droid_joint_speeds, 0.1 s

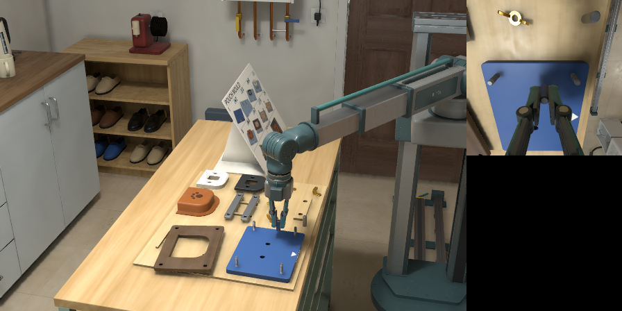R joints 37 89 183 157 0 -89 -37, 687 -483 70, 0 0 -100, 0 100 0, 10. Torso joints 676. Base. Camera 2163 -218 996, -87 -23 -43, -25 97 -2

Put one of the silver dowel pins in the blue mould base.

[-0.04, -0.03, 0.040, 0.041, -0.05, 0.05, 0.05, 1.00, 0.000, 0.000, 0.000, 0.00]
